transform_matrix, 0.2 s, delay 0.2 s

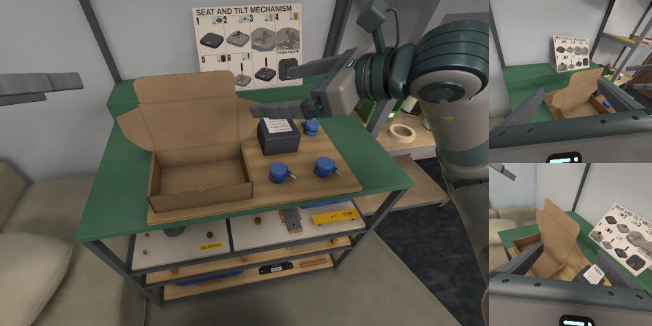R 547 -87 325, 63 63 -45, 76 -63 17, 128. L 506 308 362, 80 -51 -33, -39 -85 36, 128. Base. Camera 134 -3 554, 69 -3 -73, -5 -100 0
right matrix: 0.181 0.758 0.627 0.547 0.447 -0.631 0.634 -0.087 0.876 0.165 -0.453 0.325; gripper: 0.128
left matrix: 0.465 -0.389 0.795 0.506 0.157 -0.848 -0.506 0.308 0.871 0.361 -0.333 0.362; gripper: 0.128
base: 0.000 0.000 0.000

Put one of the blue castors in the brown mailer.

right matrix: 0.418 0.692 0.589 0.554 0.482 -0.718 0.502 -0.108 0.770 0.074 -0.633 0.240; gripper: 0.103
left matrix: 0.505 -0.554 0.662 0.532 -0.096 -0.798 -0.595 0.302 0.858 0.237 -0.456 0.341; gripper: 0.119
